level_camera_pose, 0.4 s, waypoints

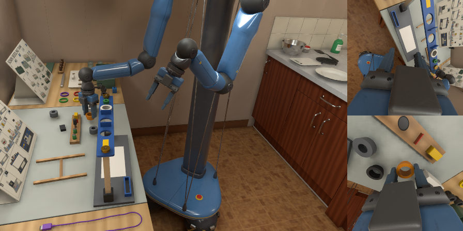R -382 759 1206, 0 100 0, -88 0 47, 46. L -25 476 878, -43 88 -19, -88 -36 31, 57. Base. Camera 813, 4 52 85, 100 -8 0
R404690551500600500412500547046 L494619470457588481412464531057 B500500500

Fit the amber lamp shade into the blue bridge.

R408670522502600500410502543037
